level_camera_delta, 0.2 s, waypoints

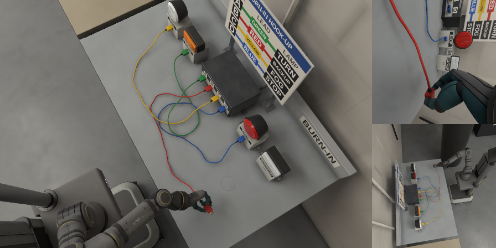R 73 1177 64, 49 70 -52, 72 0 69, 8, tips 13 26 104, 13 55 105, 5 37 53. Base. Camera 1255, 0 95 32, 100 0 0

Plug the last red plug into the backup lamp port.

R502495516500474500492t502516494i502484495m500500500
